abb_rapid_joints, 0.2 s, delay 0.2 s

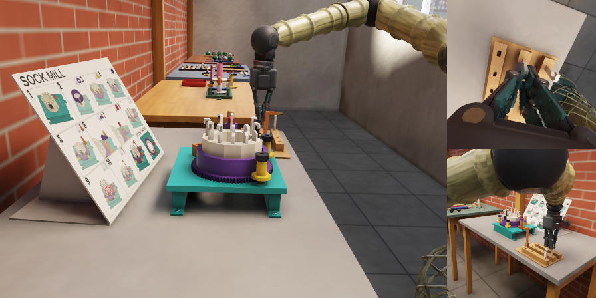R joints 153 72 21 120 -80 -76 -55, 574 -466 86, -1 0 -100, -100 -3 1, 5. Torso joints 544. Base. Camera 657 751 346, 3 -95 -30, -100 -4 3
MoveAbsJ [152.8,72.4,21.0,120.4,-79.9,-76.4,-55.1], vmax, fine, tool0;
g_MoveTo 4.9;
Set_torso [544.3];
Set_base [0.0,0.0,0.0];

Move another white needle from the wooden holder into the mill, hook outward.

MoveAbsJ [154.1,67.6,24.6,119.8,-73.8,-77.8,-45.0], vmax, fine, tool0;
g_MoveTo 0.5;
Set_base [-0.2,0.0,0.0];
